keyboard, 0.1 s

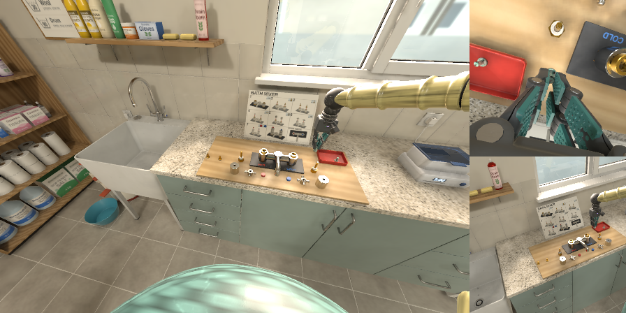R 418 483 639, 0 100 -1, -98 0 21, 9. Base. Camera 612, 0 66 75, 100 0 0

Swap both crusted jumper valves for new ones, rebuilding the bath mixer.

> d20 f8 w4 x8
